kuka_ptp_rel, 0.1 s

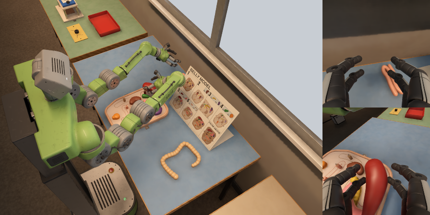R joints -23 57 28 9 90 -119 40, 564 209 125, -36 67 -65, 88 47 -1, 71, tips 18 -44 147, 18 43 147, -18 33 148, -18 -32 148. L joints 17 31 49 25 46 -68 75, 821 326 141, 79 -16 -59, -20 -98 0, 66, tips 18 41 147, 18 -41 147, -18 -38 147, -18 37 147. Torso joints 594. Base. Camera 87 -772 1316, 30 53 -79, 87 -50 0

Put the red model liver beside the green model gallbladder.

R: PTP_REL {A1 -0.41, A2 1.06, A3 -2.58, A4 0.42, A5 -0.61, A6 0.92, A7 -1.31}
L: PTP_REL {A1 -0.05, A2 0.01, A3 0.00, A4 -0.01, A5 -0.07, A6 0.02, A7 0.04}
L: GRIP(66.1)
